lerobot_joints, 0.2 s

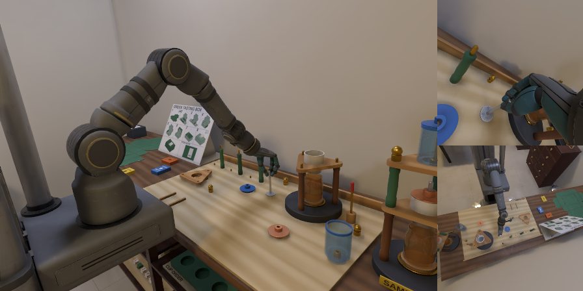R joints 1 45 4 96 -90 22 111, 606 -33 95, 8 -5 -100, 88 -47 10, 1, tips 13 32 104, 18 44 105, 3 46 105. Torso joints 569. Base. Camera -94 -618 492, 60 74 -30, 76 -65 -8
{"j1.pos": 1.4, "j2.pos": 45.3, "j3.pos": 4.2, "j4.pos": 95.6, "j5.pos": -90.2, "j6.pos": 22.2, "j7.pos": 111.0, "grip.pos": 1, "thumb_x.pos": 13.0, "thumb_y.pos": 32.0, "thumb_z.pos": 104.1, "index_x.pos": 18.1, "index_y.pos": 44.2, "index_z.pos": 105.0, "middle_x.pos": 3.5, "middle_y.pos": 46.2, "middle_z.pos": 104.8, "t1.pos": 569.2, "forward.pos": 0.0, "left.pos": 0.0, "turn_left.pos": 0.0}

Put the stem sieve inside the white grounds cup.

{"j1.pos": 2.1, "j2.pos": 43.4, "j3.pos": 5.0, "j4.pos": 96.2, "j5.pos": -87.4, "j6.pos": 22.6, "j7.pos": 107.6, "grip.pos": 0, "thumb_x.pos": 13.0, "thumb_y.pos": 35.0, "thumb_z.pos": 103.0, "index_x.pos": 17.9, "index_y.pos": 43.2, "index_z.pos": 104.7, "middle_x.pos": 3.6, "middle_y.pos": 44.7, "middle_z.pos": 104.0, "t1.pos": 569.2, "forward.pos": 0.0, "left.pos": 0.1, "turn_left.pos": 0.0}
